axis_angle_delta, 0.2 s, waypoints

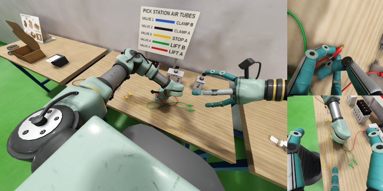R 436 -31 318, 9 81 -58, 83 -38 -40, 142, tips 0 -82 147, 71 41 147, -71 41 147. L 537 196 13, 24 49 -84, 38 75 54, 19, tips 0 -28 102, 12 -1 145, -12 0 145. Base. Head 33 52. Camera 90 40 608, 52 33 -79, 54 -84 0

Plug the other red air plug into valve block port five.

right position: 0.0 0.0 0.0; rotation: -0.43 -0.90 -0.11 0.1
left position: 0.0 0.1 0.4; rotation: -0.33 -0.15 -0.93 0.5; gripper: 0.4; thumb: 0.0 0.0 0.0; index: -1.5 0.1 -0.7; middle: 1.6 0.0 -0.7
base: 0.0 0.0 0.0
